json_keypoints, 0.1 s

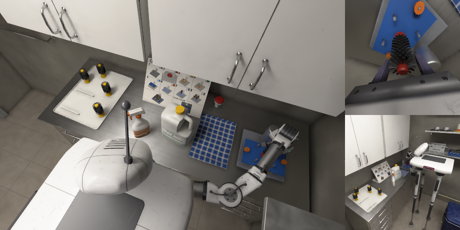R 648 -562 179, 21 -21 -96, 70 72 0, 66. Base. Camera 70 -173 1124, 50 17 -85, 35 -93 3
{"arm": {"points": [623.3, -537.3, 293.6, 618.2, -592.7, 178.9, 678.1, -531.2, 178.7]}, "base": [0.0, 0.0, 0.000]}

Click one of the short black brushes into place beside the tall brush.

{"arm": {"points": [614.8, -528.7, 294.6, 609.7, -584.0, 179.9, 669.6, -522.6, 179.7]}, "base": [-0.1, 0.2, 0.000]}
